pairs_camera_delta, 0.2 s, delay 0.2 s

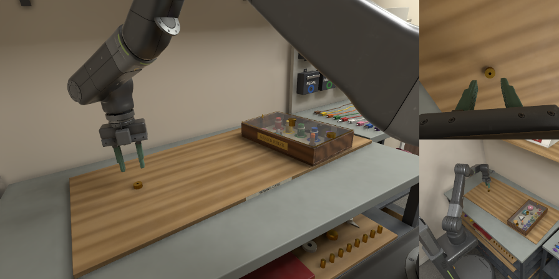R -213 70 663, 9 92 37, 97 -17 19, 40. Base. Camera 381, -9 -92 -38

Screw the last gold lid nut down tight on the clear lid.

position x=+4 y=+31 z=+12 grip=-5 | base forward=+0 left=+0 turn_left=+0.0
